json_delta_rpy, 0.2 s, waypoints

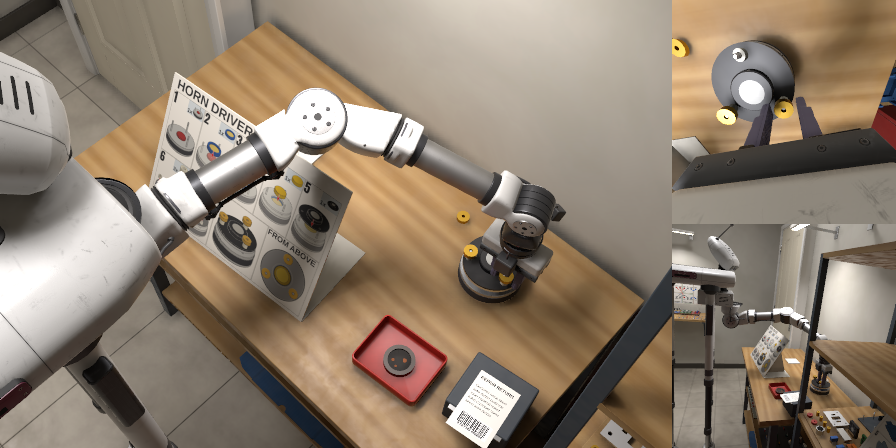R 752 -383 894, 1 1 -100, 10 -99 -1, 34. Base. Camera 62 -655 2195, 36 37 -85, 70 -72 -1

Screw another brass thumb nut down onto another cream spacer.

{"arm": {"position": {"x": -0.3, "y": 0.0, "z": -0.5}, "rotation": {"roll": -0.5, "pitch": -0.2, "yaw": 30.5}}}
